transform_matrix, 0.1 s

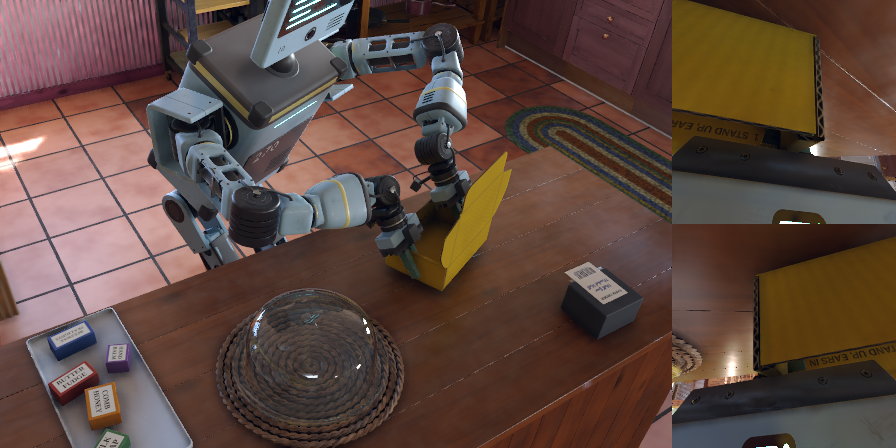R 603 -109 44, 57 1 -82, 0 100 1, 9. L 615 116 45, 57 0 -82, 2 100 1, 9. Base. Camera 1081 -1188 1104, -43 65 -63, 82 58 5
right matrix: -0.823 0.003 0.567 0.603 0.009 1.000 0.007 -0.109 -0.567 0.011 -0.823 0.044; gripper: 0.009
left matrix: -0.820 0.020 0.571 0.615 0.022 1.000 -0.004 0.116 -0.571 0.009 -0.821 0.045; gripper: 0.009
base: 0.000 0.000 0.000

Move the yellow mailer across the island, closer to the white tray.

right matrix: -0.822 0.007 0.569 0.602 0.017 1.000 0.013 -0.108 -0.569 0.020 -0.822 0.044; gripper: 0.000
left matrix: -0.820 0.030 0.571 0.613 0.029 1.000 -0.011 0.117 -0.571 0.008 -0.821 0.046; gripper: 0.000
base: 0.022 -0.020 -0.084
